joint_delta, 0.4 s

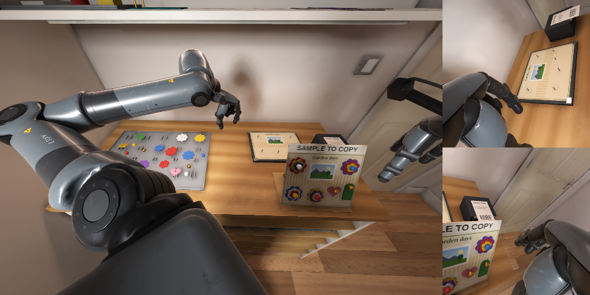R joints 95 50 -57 102 -108 96 -111, 505 12 299, 0 0 -100, 100 0 0, 96, tips 17 -13 122, 29 106 123, 6 107 125, -18 107 121. L joints -65 75 74 144 82 -66 34, 382 415 222, 0 1 -100, -100 -10 0, 27, tips 17 -17 123, 26 -76 125, 6 -44 75, -13 -40 67. Torso joints 596. Base. Head 54 44. Camera 99 66 534, 42 58 -70, 81 -59 0

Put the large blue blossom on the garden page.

R500500501500500501500500 L608350339479366451450501t500500500i500500500m500500500r500500500 B500500500
